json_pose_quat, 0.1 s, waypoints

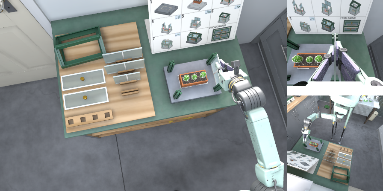R 820 -265 145, 73 8 -67, 11 -99 0, 2. Base. Camera 519 84 1035, 22 -2 -98, -8 -100 1
{"arm": {"position": [0.820, -0.265, 0.145], "rotation": [0.023, -0.913, -0.051, -0.403], "gripper": 0.002}, "base": [0.000, 0.000, 0.000]}

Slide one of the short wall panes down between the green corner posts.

{"arm": {"position": [0.820, -0.265, 0.127], "rotation": [0.022, -0.914, -0.051, -0.402], "gripper": 0.000}}
